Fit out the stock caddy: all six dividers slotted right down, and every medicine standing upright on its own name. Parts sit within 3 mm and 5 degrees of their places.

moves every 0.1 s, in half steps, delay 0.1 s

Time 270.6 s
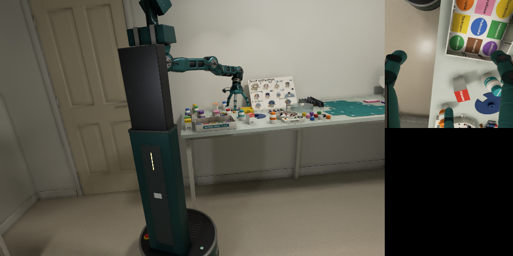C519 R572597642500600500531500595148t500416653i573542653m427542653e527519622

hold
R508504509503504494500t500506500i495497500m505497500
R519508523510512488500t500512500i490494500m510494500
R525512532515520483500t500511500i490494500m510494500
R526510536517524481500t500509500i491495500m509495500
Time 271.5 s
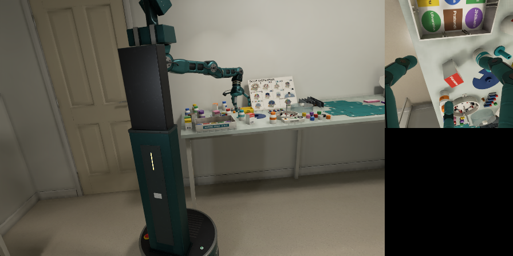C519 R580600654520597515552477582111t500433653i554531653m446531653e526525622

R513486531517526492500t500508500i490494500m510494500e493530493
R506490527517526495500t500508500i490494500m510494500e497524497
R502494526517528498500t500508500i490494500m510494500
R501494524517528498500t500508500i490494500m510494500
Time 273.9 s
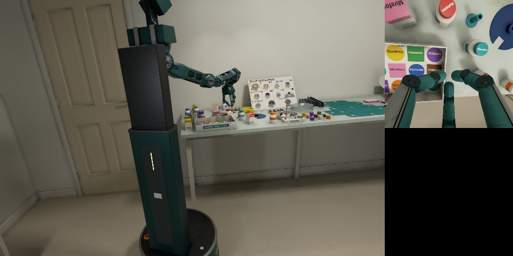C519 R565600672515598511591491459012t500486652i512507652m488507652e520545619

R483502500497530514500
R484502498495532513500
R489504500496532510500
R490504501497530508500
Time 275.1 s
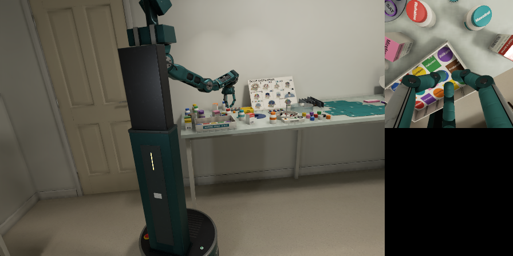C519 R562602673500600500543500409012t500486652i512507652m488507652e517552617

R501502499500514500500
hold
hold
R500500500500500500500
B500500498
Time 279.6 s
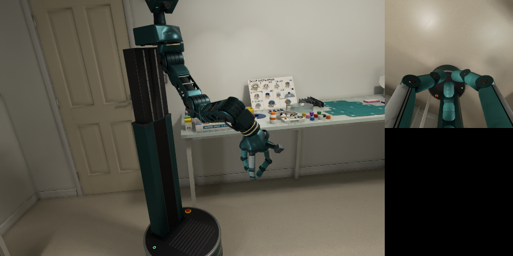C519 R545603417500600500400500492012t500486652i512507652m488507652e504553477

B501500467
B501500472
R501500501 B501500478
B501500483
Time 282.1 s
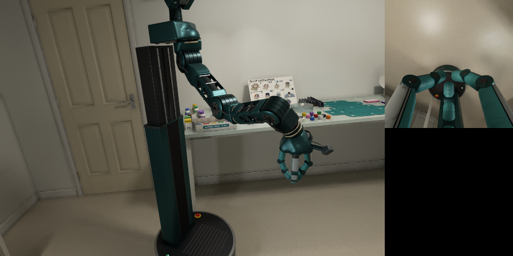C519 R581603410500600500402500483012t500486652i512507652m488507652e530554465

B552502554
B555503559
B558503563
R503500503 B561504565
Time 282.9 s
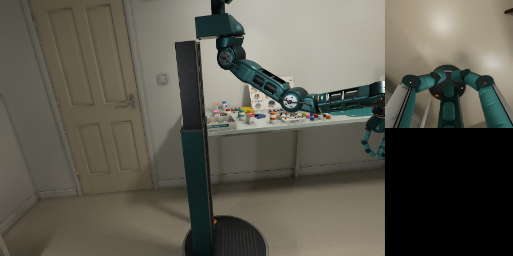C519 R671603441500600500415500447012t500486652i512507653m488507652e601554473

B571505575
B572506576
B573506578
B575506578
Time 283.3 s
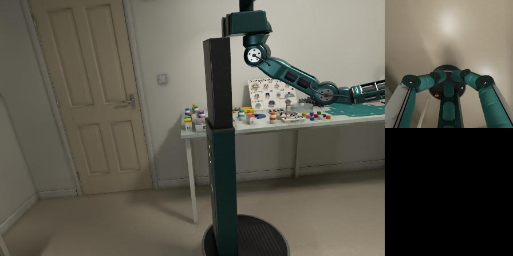C519 R717603476500600500430500429012t500486652i512507653m488507652e641554491

B575506578
B576506579
B576506580
B575506580
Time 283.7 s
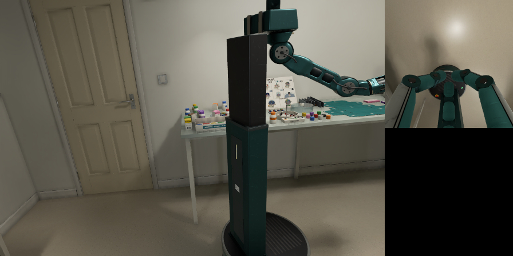C519 R756603523500600500449500414012t500486652i512507653m488507652e679554519

B574506579
B574506578
R497498503 B573506577
B571506575
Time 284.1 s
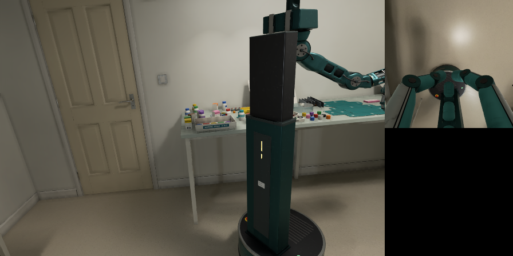C519 R782603578500600500471500404012t500486652i512507653m488507652e709554556

B571506573
B569506571
B567505568
R497498500 B564505564
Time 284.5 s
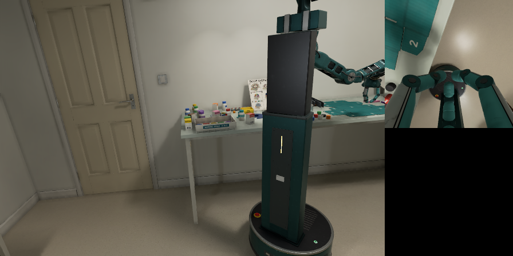C519 R794603635500600500494500400012t500486652i512507653m488507652e727554596

B562505562
B558504559
R499498499 B556504554
B553503551
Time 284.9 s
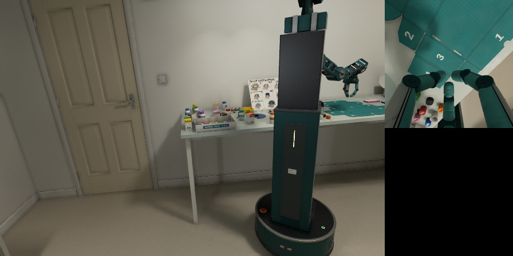C519 R793603685500600500514500401012t500486652i512507653m488507652e736554635

B550503547
B546502543
B542502539
B538501536
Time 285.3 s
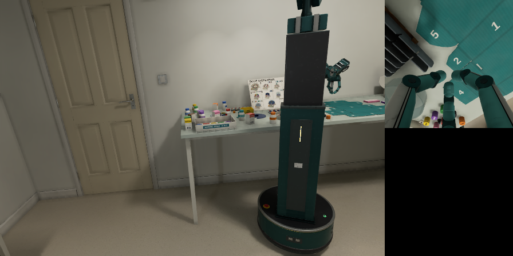C519 R785603725500600500530500405012t500486652i512507653m488507652e737554667

R499498496 B535501532
B531501528
B527501524
B523500519
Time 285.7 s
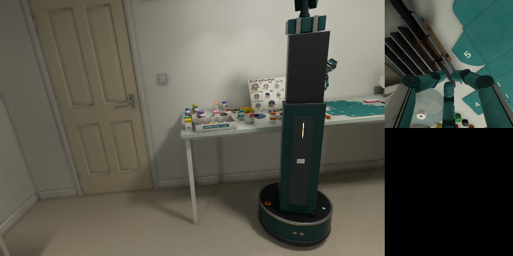C519 R776603751500600500540500409012t500486652i512507653m488507652e734554689

R500498497 B518500515
R502498496 B514500512
B509500509
B505500505
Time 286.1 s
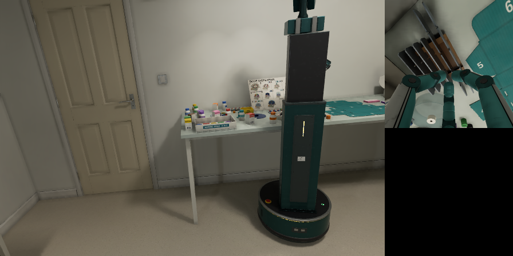C519 R772603763500600500545500410012t500486652i512507653m488507652e733554700

hold
hold
hold
hold
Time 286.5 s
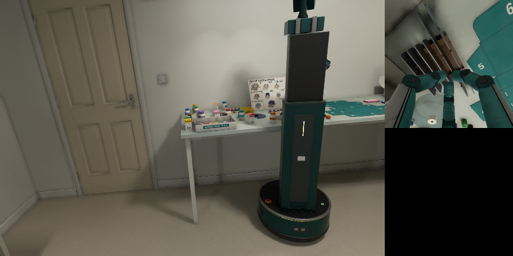C519 R772603763500600500545500411012t500486652i512507653m488507652e733554702

hold
hold
hold
hold
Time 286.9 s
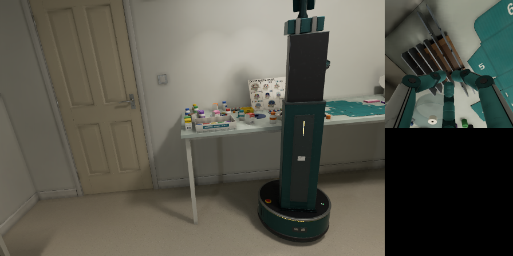C519 R771603764500600500545500411012t500486652i512507653m488507652e732554702

hold
R500508500e500510500
R500524500e500526500
R500540500e500540500
R500548500e500544500
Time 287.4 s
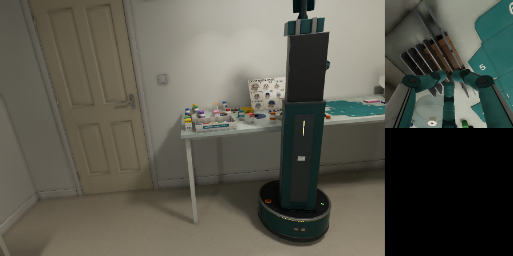C519 R771605764500600500545500411012t500486652i512507653m488507652e732556702

R500548500e500544500
R500540500e500542500
R500524500e500530500
hold
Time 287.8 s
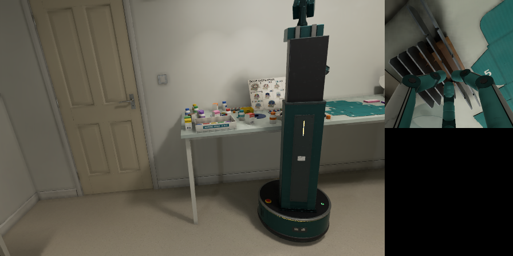C519 R771615764500600500545500411012t500486652i512507653m488507652e732566702

hold
hold
hold
R507510496500502500500
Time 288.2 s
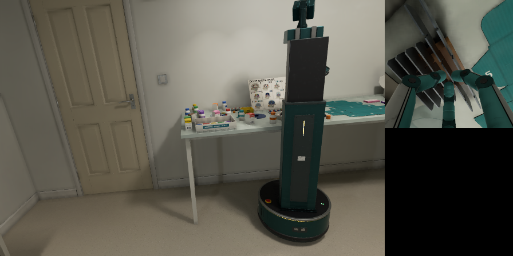C519 R771616764500600500545500411012t500486652i512507653m488507652e732567702

R514520492
R519518488500502500500
R517516489500502500500
R511532495
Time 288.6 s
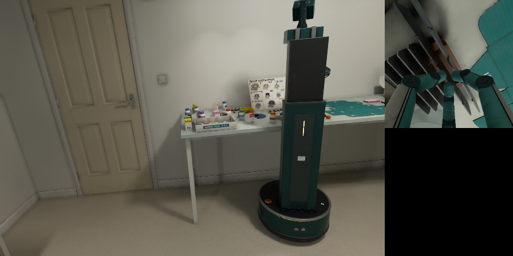C519 R774619762500600500544500410012t500486652i512507653m488507652e734567701

R504546499500502500500t500503500i498499500m502499500
R500536500t500505500i496497500m504497500
R500516500t500505500
Rt500505500m505497500
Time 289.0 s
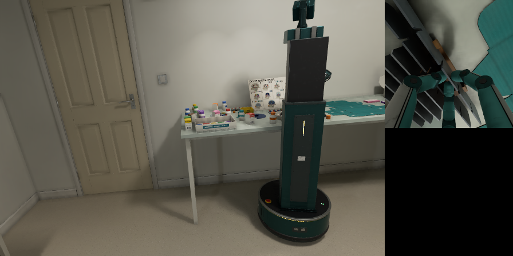C519 R775626761500600500543500410008t500488653i511506653m489506653e735566701

Rt500505500i500500499m501500500
Rt500502499i497498499m502499499
Rt500511493i484491490m514492490
Rt500520486i472484479m526485479
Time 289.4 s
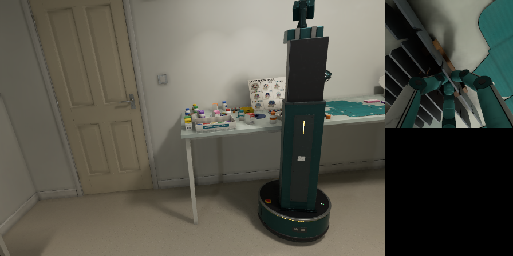C519 R775627761500600500543500410004t500492653i511506653m491505653e734566701

Rt500526481i465480469m532481470
R499494501i466480470m531482472
R499472501
R496446498
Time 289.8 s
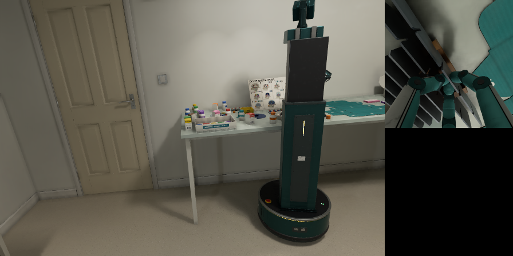C519 R775627761500600500543500410000t500494651i509505652m494503651e734566701

R482424487506498503500
R461416474513498507500
R444420459518498513500
R432426452521496513500
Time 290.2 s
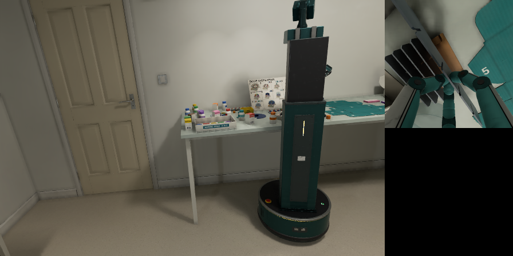C519 R771612759498600505543505410000t500494651i509505652m494503651e732572698

R426434449522494515500
R423438449522494518500
R423440449522494518500
R422440450521494516500
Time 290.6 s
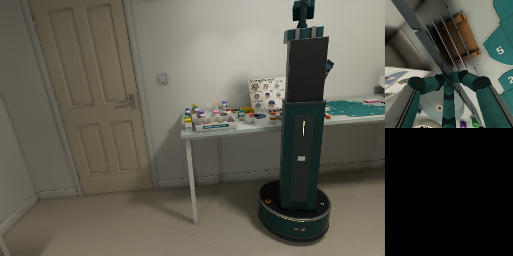C519 R756597749487597521545525414000t500494651i509505652m494503651e728583688

R418442454519492515500
R413446458517490515500
R407452467514486514500
R403460476511484512500
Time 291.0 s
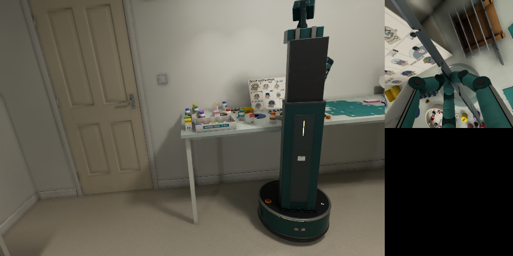C519 R738584739477591534546541422000t500494651i509505652m494503651e724589681

R396470486508480509500
R391478496506478506500
R388486504503476503500
R389492509501474501500
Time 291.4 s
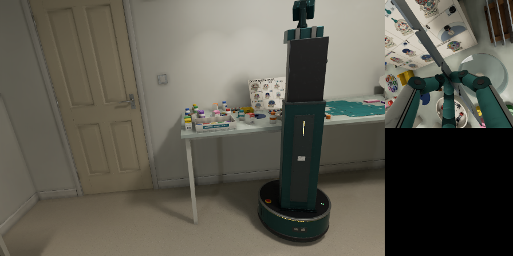C519 R716578735467587536554548431000t500494651i509505652m494503651e719593681

R391496510499474501500
R391498513497474500500
R391500513499474499500
R389502511499474499500
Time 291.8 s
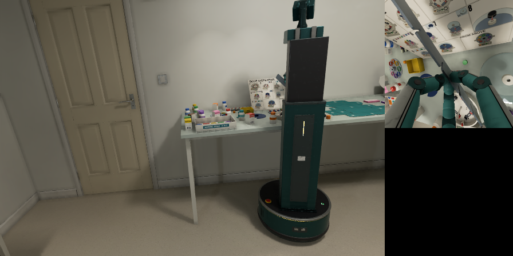C519 R692577736462588529566548442000t500494651i509505652m494503651e709594688

R391502510497474500500
R391500507496476498500
R391500504497476497500
R390500500500476497500
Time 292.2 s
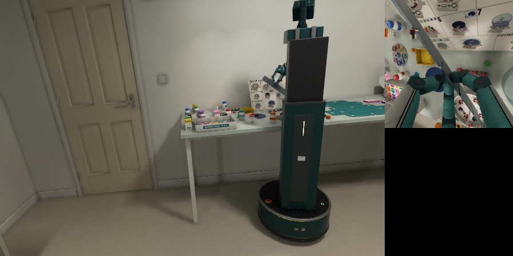C519 R668577738459589519577545455000t500494651i509505652m494503651e697594695

R391500496499476499500
R391502490497478497500
R393504483499478496500
R395508476500478494500
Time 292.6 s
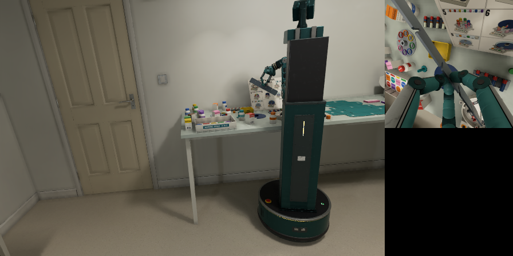C519 R644577736459591510585542469000t500494651i509505652m494503651e682593699

R396510466502478493500
R398512459502478493500
R402516452503478494500
R407518448503478494500
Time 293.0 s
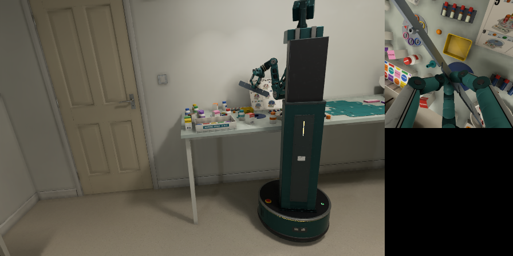C519 R622580729463593503591537484000t500494651i509505652m494503651e666593698

R408518444502480493500
R408518441502480490500
R410520440502480490500
R411522438502480490500
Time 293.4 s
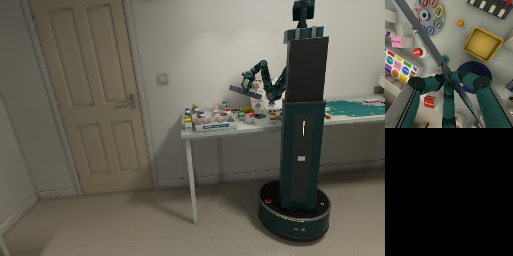C519 R602584716469595500595531499000t500494651i509505652m494503651e653593691

R412522437502478490500
R414520436502478490500
R412520437502480490500
R412522437502480490500
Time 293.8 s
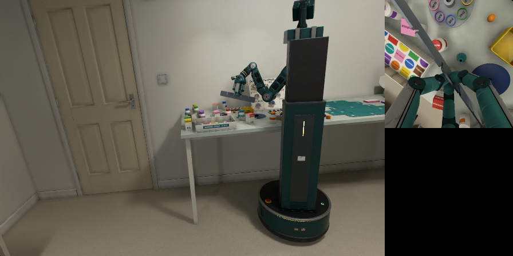C519 R583589702477597497596523515000t500494651i509505652m494503651e641592683

R412524437502480490500
R412526440502480490500
R411528441503480492500
R412530443503480492500
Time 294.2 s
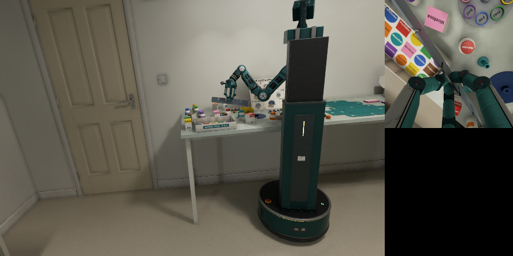C519 R564594688487599495594514530000t500494651i509505652m494503651e630587676

R412534443504480490500
R412536445506480492500
R414540447504482493500
R418544451504484493500
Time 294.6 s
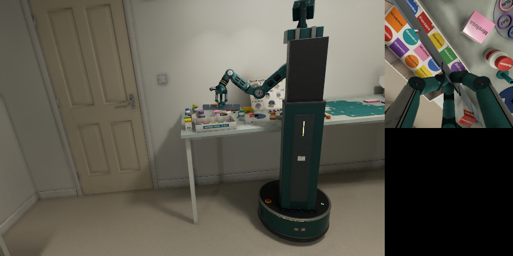C519 R545602675496600497589505544000t500494651i509505652m494503651e618579669

R436546464504486496500
R458542479501492499500
R482526492501496501500
hold
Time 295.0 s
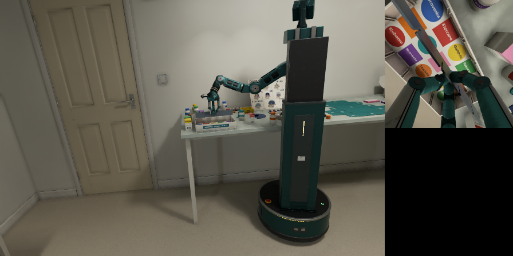C519 R532612666501600500585499553000t500494651i509505652m494503651e609569664

hold
R500498503499502501500
hold
R500502500
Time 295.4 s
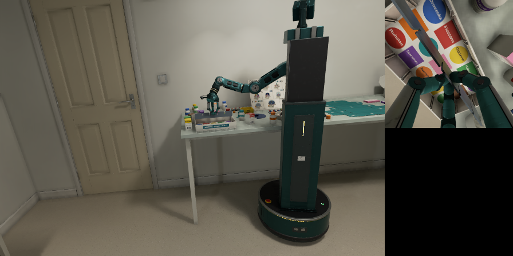C519 R531613666500600500584500554000t500494651i509505652m494503651e609569664

R500506500
R500512500
R501518499
R503524500
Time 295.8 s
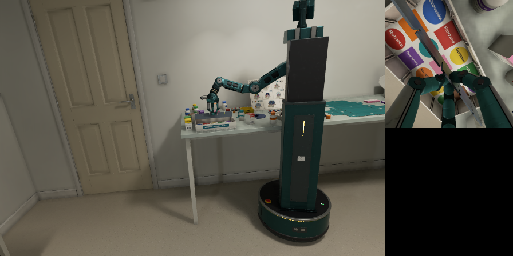C519 R531614666500600500585500553000t500494651i509505652m494503651e610570664

R500530500
R500536500
R500538500
R500536500
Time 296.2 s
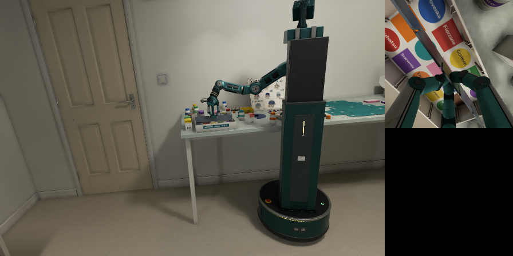C519 R531621666500600500585500553000t500494651i509505652m494503651e611571664

R500530500
R500522500
hold
R501504499i467481471
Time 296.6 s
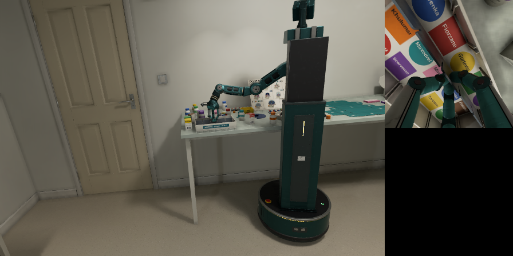C519 R531627666500600500585500553000t500494651i509505652m494503651e611572664

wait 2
Rt500521485i469482474m527484476
R500502500t500510493i482489487m515491489
Rt500497500i497499498m499500499
Rt500492502i504502501m493504502
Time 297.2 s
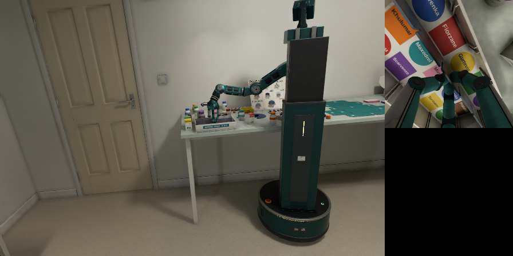C519 R531627666500600500585500553000t500493651i509505652m494503651e611572664

Rt500492502m492504502
Rt500493501i503502500m493504502
Rt500498500
R501496499i501500500m499500500
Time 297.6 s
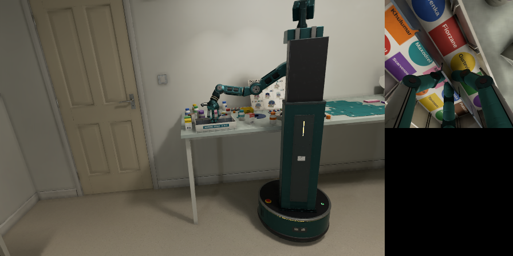C519 R531627666500600500585500553013t500485653i512507653m487507652e611572664

R503476500t500501500m501499500
R501456501i499500500
R504452504500502500500
R511460509500504500500
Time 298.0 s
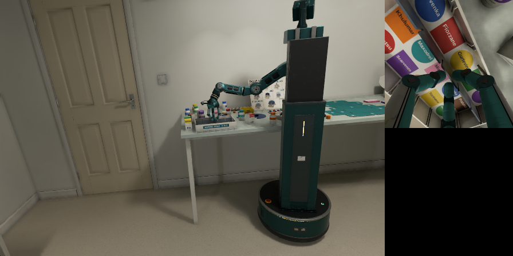C519 R531623666500600500585500553014t500485652i513508653m487508653e611572664

R528468521499506501500
R546472534499508501500
R567472550498512504500
R580472561498516504500
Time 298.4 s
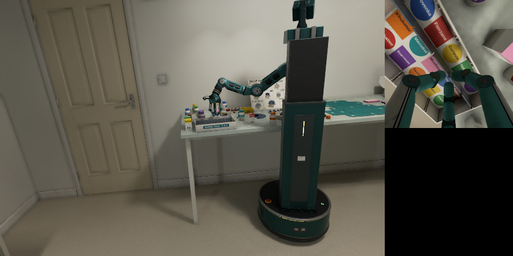C519 R537615671498600500587502550013t500485652i513507652m487507653e615576666

R587476566497518506500
R587476566497518506500
R587476566497520506500
R587476566497520503500
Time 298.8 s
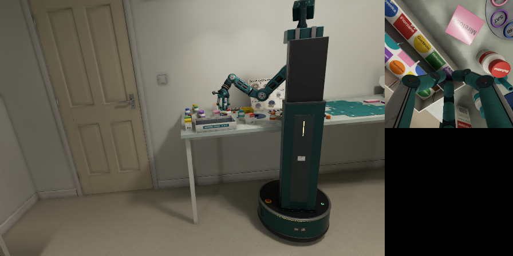C519 R554609685493600498592507538013t500485652i513507652m487507653e627587672

R587476566496520504500
R587476566496522504500
R589476567497522506500
R589474567496522507500
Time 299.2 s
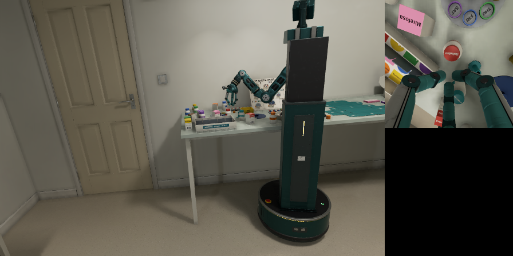C519 R573604699488599497597512523013t500485652i513507652m487507653e638592678

R587474566494522506500
R586474567494522506500
R585476569494522506500
R586476567494520506500
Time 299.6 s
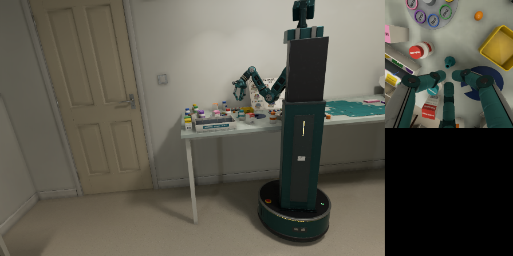C519 R592598714482598496598518506013t500485652i513507652m487507653e649594685

R587478566496522507500
R589478564497522506500
R589480562497522506500
R592482559497522506500
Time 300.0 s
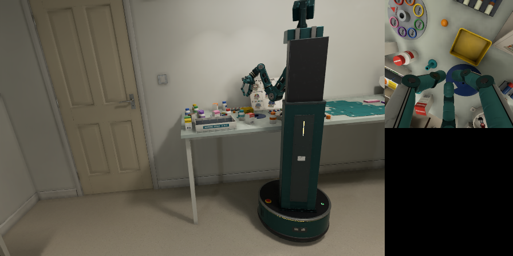C519 R610593729476597495597523489013t500485652i513507652m487507653e659594693

R596488555497522506500
R599490549500522506500
R602494544501524504500
R605496538501524504500
